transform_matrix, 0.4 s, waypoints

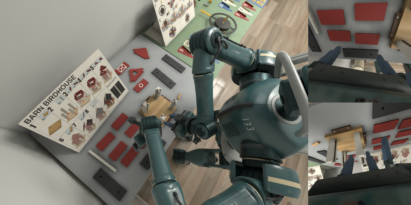R 345 35 138, 56 -25 -79, 41 91 0, 36. L 426 155 100, -4 15 -99, -61 -78 -10, 108. Base. Camera 443 249 819, -1 -38 -92, -97 -21 10
right matrix: -0.717 0.414 0.561 0.345 0.326 0.910 -0.255 0.035 -0.616 0.000 -0.788 0.138; gripper: 0.036
left matrix: 0.788 -0.615 -0.039 0.426 -0.604 -0.783 0.151 0.155 -0.123 -0.095 -0.988 0.100; gripper: 0.108
base: 0.000 0.000 0.000

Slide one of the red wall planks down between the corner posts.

right matrix: -0.717 0.414 0.561 0.345 0.326 0.910 -0.255 0.035 -0.616 0.000 -0.788 0.137
left matrix: 0.901 -0.435 -0.002 0.433 -0.435 -0.901 -0.003 0.132 -0.001 0.004 -1.000 0.060
